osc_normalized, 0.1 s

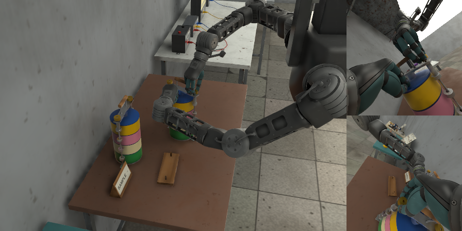R 449 -189 278, 0 -1 -100, 56 83 -1, 19, tips 16 29 124, 23 63 125, 7 64 125, -10 43 56. L 539 -188 237, -7 -68 -73, 7 73 -68, 0, tips 15 -45 120, 24 -48 125, 6 -50 125, -10 -41 63. Base. Camera 430 1193 1125, 7 -81 -58, -100 -8 -1

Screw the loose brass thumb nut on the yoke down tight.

[0.002, 0.001, 0.000, 0.005, 0.002, -0.073, 0.90, 0.000, 0.000, 0.000, 0.000, 0.000, 0.000, 0.000, 0.000, 0.000, 0.000, 0.000, 0.000, 0.000, 0.000, 0.000, 0.000, 0.000, 0.000, 1.00, 0.000, 0.000, 0.000, 0.000, 0.000, 0.000, 0.000, 0.000, 0.000, 0.000, 0.000, 0.000, 0.000, 0.000, 0.000]
